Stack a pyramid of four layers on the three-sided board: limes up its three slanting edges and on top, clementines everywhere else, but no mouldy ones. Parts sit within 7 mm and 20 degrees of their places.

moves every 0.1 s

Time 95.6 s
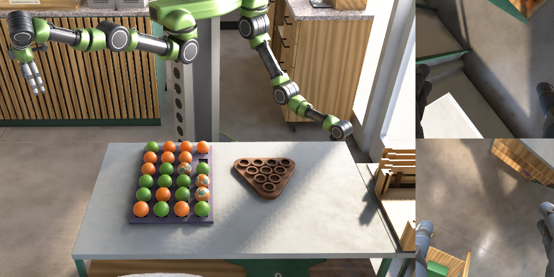C535 R343666576500600500561500421126t500425646i512574647m488574647e411641620 L657816621529588462446548569126t500575645i512426647m488426647e598749698

R501499502 L500499501
L496501505498500499500
L491504512496500497500
L485505520494500496500
L482504524493500495500
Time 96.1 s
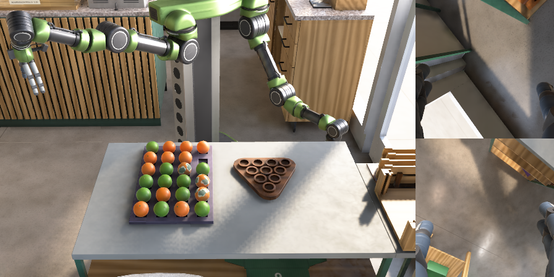C535 R343666576500600500561500421126t500425646i512574647m488574647e410641620 L655817624532585459448552567126t500575645i512426647m488426647e594754702

L484502521494500496500
L490501514
hold
hold
hold
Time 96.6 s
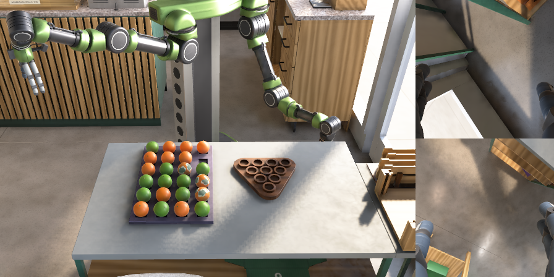C535 R343666576500600500561500421126t500425646i512574647m488574647e410642620 L651817628534583455449556565126t500575645i512426647m488426647e588761710

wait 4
L500499501
hold
hold
hold
Re501496501 L500499501
R500496502e502495501 L500496501
R501491502e501490501 L500491501e499492500
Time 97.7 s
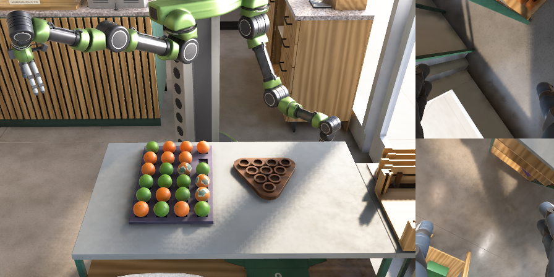C535 R343665576500600500561500421126t500425646i512574647m488574647e410641620 L651816629534583455449556565126t500575645i512426647m488426647e588760710

R500484502e500485500 L500484501e499486500
R501478502e500479500 L500478501e500479500
R500471502e499479498 L500472501e500474499
R500465502e499477498 L500466501e500471499
R500463502e499475498 L500464501e500470499
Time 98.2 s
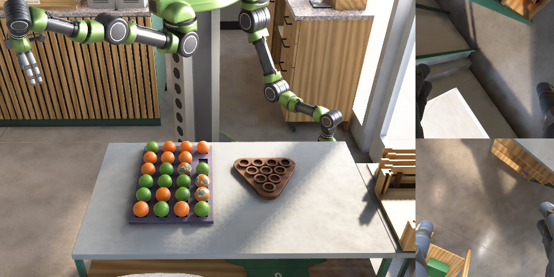C535 R343657576499600500562500421126t500425646i512574647m488574647e410633620 L651808629534583455449556565126t500575645i512426647m488426647e588752710

R501464502e500472499 L500464501e500469499
R501467502e500471499 L500467501e500469499
R501469502e500470499 L500469500e500469499
R500468502e500470499 L500468500e500469499
R500468502e500470500 L500468500e500469499
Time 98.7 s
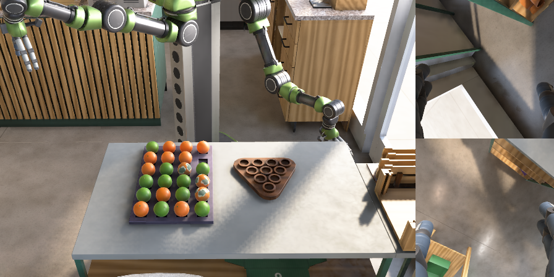C535 R343642576499600500562500421126t500425646i512574647m488574647e410621619 L651793629534583455449556565126t500575645i512426647m488426647e588740710

R500468502e500470500 L500468501e500469499
R500469502e500469500 L500469501e500469499
R500468502e500469500 L500468501e500469499
R500467501e501469500 L500468501e500469499
R500467501e501470499 L500467501e500469499
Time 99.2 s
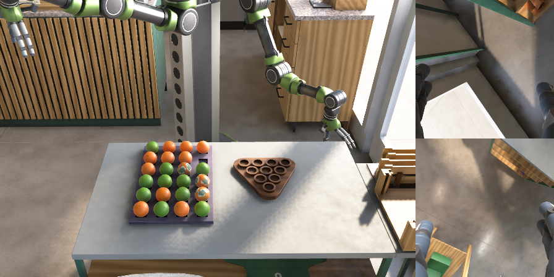C535 R343630576499600500562500421126t500425646i512574647m488574647e410609619 L651781629534583455449556565126t500575645i512426647m488426647e588727710

R501468502e500470499 L500469501e500469499
R501468502e500470499 L501468501e500469499
R500468502e500469500 L501469501e500469499
R500469502e500469500 L501470501e500469499
R500473502e501466501 L500474501e500469499
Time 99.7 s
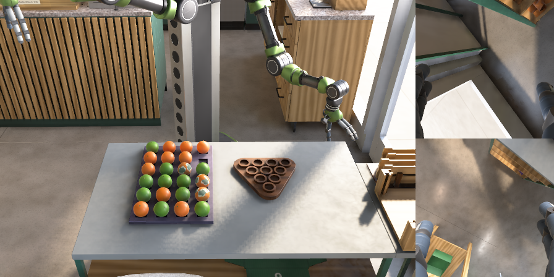C535 R343619576499600500562500421126t500425646i512574647m488574647e410596619 L651770629534583455449556565126t500575645i512426647m488426647e588715710

R501479502e502470501 L500479501e500474499
R501486502e502479501 L500486501e500483499
Re501490500
hold
hold
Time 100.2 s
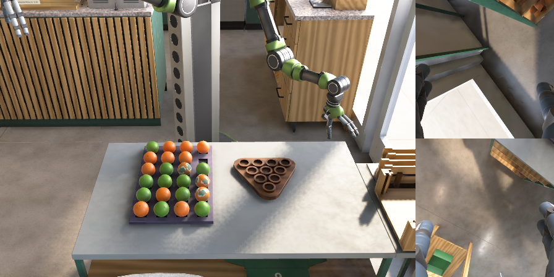C535 R343613576500600500561500421126t500425646i512574647m488574647e411588620 L651765629534583455449556565126t500575645i512426647m488426647e588708710

hold
hold
R500504493496502502500t500507500i500493500m500493500
R499509483492505504500t500512500i500488500m500488500e498513492
R499517469487509506500t500511500i500489500m500489500e499520488
R499522459484511507500t500511499i500490499m500490499e501521487
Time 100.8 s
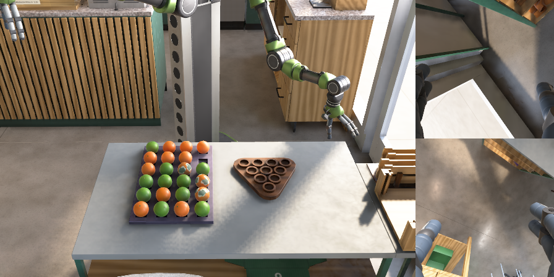C535 R342617569495600492557496418108t500437646i512562647m488562647e410591618 L651765629534583455449556565126t500575645i512426647m488426647e588708710

R500524453482513507500t500511500i500489500m500489500e503520487
R501524451480514506500t500511500i500489500m500489500e504521486
R502523452480515506500t500512500i500488500m500488500
R503523453480516505500t500511500i500489500m500489500
R505522455480517504500t500511500i500489500m500489500
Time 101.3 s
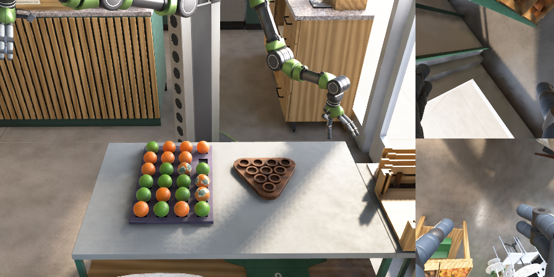C535 R342627549483593469541478411075t500453646i512546647m488546647e412599613 L651764629534583455449556565126t500575645i512426647m488426647e588708710

R506521456480517503500t500504500i500497500m500497500
R507521458480517502500t500514498i500489499m500489499
R508520460480517502500t500502500i500498500m500498500
R510519463481518501500t500514498i500488499m500488499
R511519465481518500500t500497500i500501500m500501500
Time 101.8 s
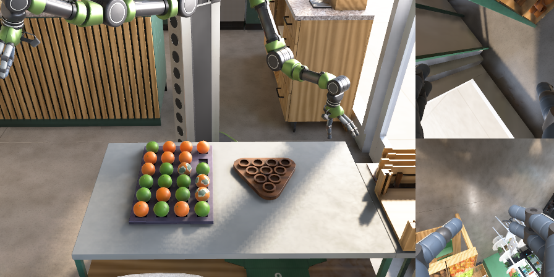C535 R344635531470582451520455413053t500466645i512535646m488535646e414612608 L651764629534583455449556565126t500575645i512426647m488426647e588708710

R512519467481519498500t500497500
R514519469482519497500
R514520472483519496500
R516520474483519496500
R517521476483519495500
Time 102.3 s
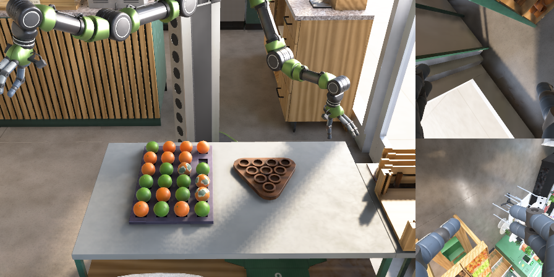C535 R350643518459570442496435424061t500460645i512538646m488538646e417624604 L651764629534583455449556565126t500575645i512426647m488426647e588708710

R518521478484520494500
R519521480485520493500
R520521483485520492500
R521523486486520491500
R523524487487520490500
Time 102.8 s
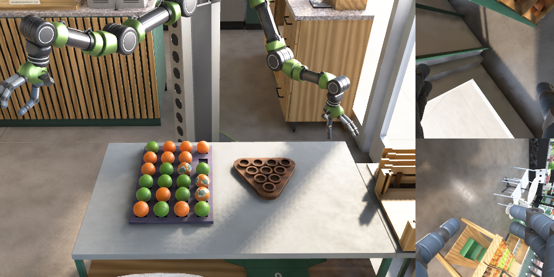C535 R356651511450563441473424441061t500460645i512539646m488539646e421636601 L651764629534583455449556565126t500575645i512426647m488426647e588708710

R524525489488520490500
R525525491488520489500
R527526494489520488500
R528527495490520487500
R529528497491520487500
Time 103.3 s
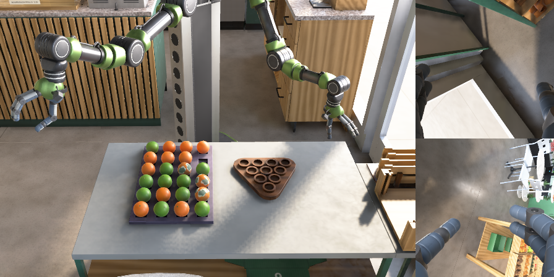C535 R366661506443562446448422465061t500460645i512539646m488539646e426647600 L651764629534583455449556565126t500575645i512426647m488426647e588708710

R531528499491520486500
R533529501492520485500
R534530503493520485500
R535530504495520484500
R537530505495520484500
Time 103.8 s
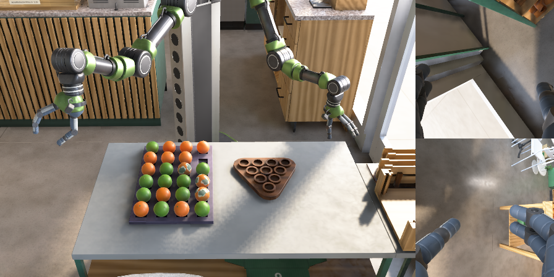C535 R380675506443569457426434492061t500460645i512539646m488539646e432658601 L651764629534583455449556565126t500575645i512426647m488426647e588708710

R538530507496520483500
R540530509497519483500
R542530510498519482500
R543530512499519482500
R545529513500518482500
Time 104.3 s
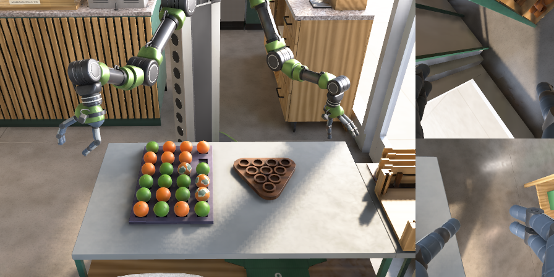C535 R396688509450581468413453516061t500460645i512539646m488539646e438669603 L651764629534583455449556565126t500575645i512426647m488426647e588708710

R546529514501518481500
R547528516502518481500
R548527517503517481500
R549525518504517481500
R550524519504517480500
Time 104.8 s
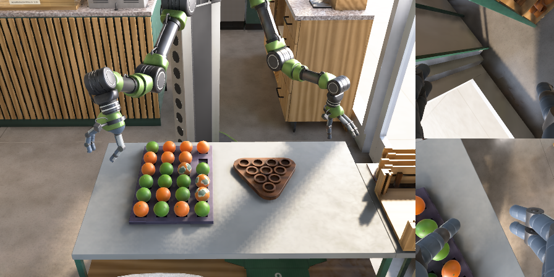C535 R415699515467592481410475537061t500460645i512539646m488539646e444678606 L651764629534583455449556565126t500575645i512426647m488426647e588708710

R552523521505516480500
R553521522506516480500
R553519523507515480500
R552517524508514481500
R546514522508512483500
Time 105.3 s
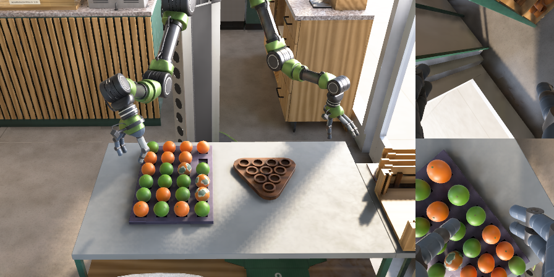C535 R437708524490599494416495554061t500460645i512539646m488539646e450687611 L651764629534583455449556565126t500575645i512426647m488426647e588708710

R537510519507510486500
R524505513505507491500
R513503508 L500499501500500499500
hold
R502499502500500499500
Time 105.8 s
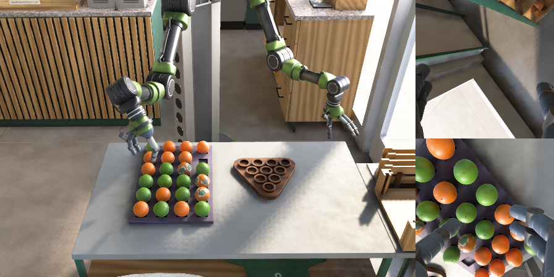C535 R445710528499600500420500560061t500460645i512539646m488539646e452691614 L651764629535582455449557565126t500575645i512426647m488426647e588708710

hold
hold
R499511502
R497525502
R497541502
R496550501
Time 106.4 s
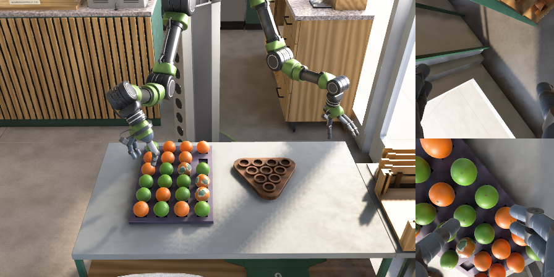C535 R444716528500600500420500560061t500460645i512539646m488539646e452693616 L652764629535582455450557565126t500575645i512426647m488426647e588708711

R497553502
R498551502
R499543502
R500535502
R500524501
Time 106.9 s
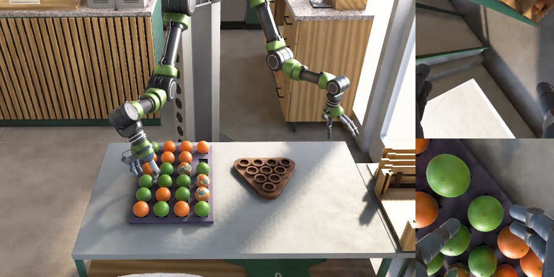C535 R444736528500600500420500560061t500460645i512539646m488539646e453697620 L652764629535582455450557565126t500575645i512426647m488426647e588708711

R500515501
R500508501
hold
hold
hold
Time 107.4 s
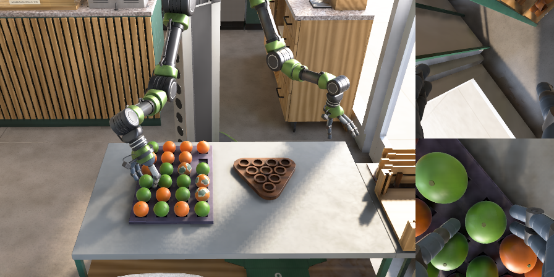C535 R443740528500600500420500560061t500460645i512539646m488539646e453698621 L652764629535582455450557565126t500575645i512426647m488426647e588708711

hold
hold
hold
R501498503
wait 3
R500498501
hold
hold
Rt500505500i500495500m500495500
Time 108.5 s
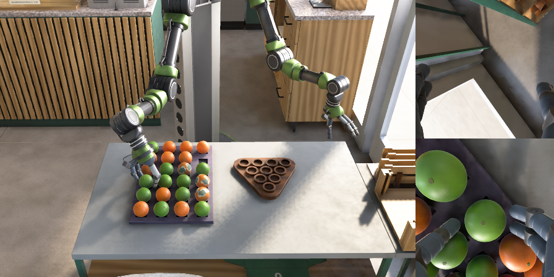C535 R444740528500600500420500560061t500460645i512539646m488539646e453698621 L652764629535582455450557565126t500575645i512426647m488426647e588708711

hold
Ri500495500m500495500
Rt500505500i500495500m500495500
Rt500505500i500495500m500495500
Ri500495500m500495500
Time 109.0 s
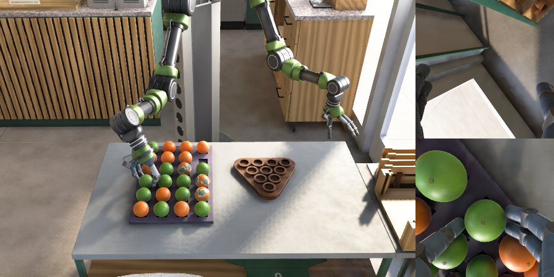C535 R444740528500600500420500560048t500467645i512532646m488532646e453698621 L652764629535582455450557565126t500575645i512426647m488426647e588708711

Rt500499500i500501500m500495500
Rt500501500i500499500m500499500
Rt500505499i500497499m500498499
Rt500508499i500494499m500496499
R500493501
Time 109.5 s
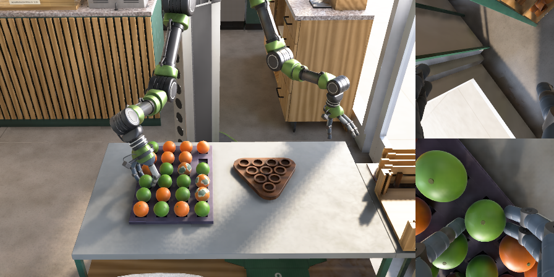C535 R444740528500600500420500560045t500469645i512532646m488530646e453698621 L652764629535582455450557565126t500575645i512426647m488426647e588708711

R500484502m500495499
R505472503500499500500i500494499
R514463504
R528460507500498500500
R543463510500498500500
